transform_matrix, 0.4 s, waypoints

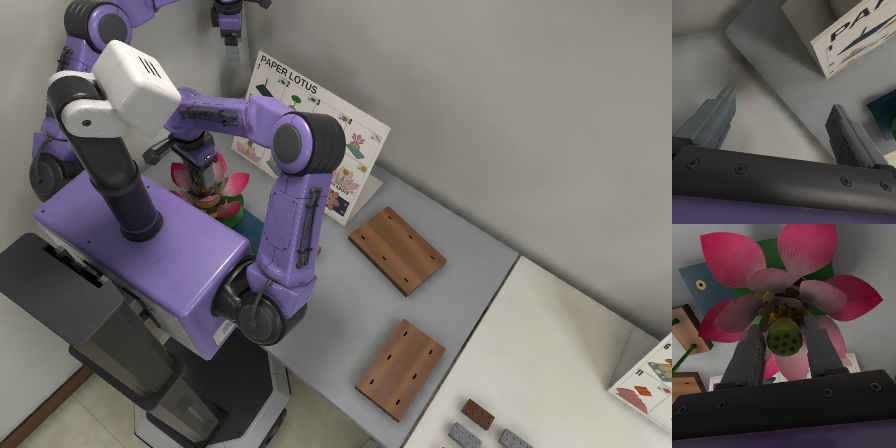R 275 110 207, 0 0 -100, 13 99 0, 42. L 620 277 258, 0 0 -100, -80 -59 0, 94. Base. Camera -150 -451 1085, 48 23 -85, 53 -85 7
right matrix: -0.991 0.131 0.002 0.275 0.131 0.991 0.002 0.110 -0.002 0.002 -1.000 0.207; gripper: 0.042
left matrix: 0.594 -0.804 -0.004 0.620 -0.804 -0.594 0.000 0.277 -0.002 0.004 -1.000 0.258; gripper: 0.094
base: 0.000 0.000 0.000

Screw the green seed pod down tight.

right matrix: -0.667 -0.745 0.005 0.276 -0.745 0.667 0.003 0.110 -0.006 -0.002 -1.000 0.207
left matrix: 0.594 -0.804 -0.005 0.620 -0.804 -0.594 0.000 0.276 -0.003 0.004 -1.000 0.258
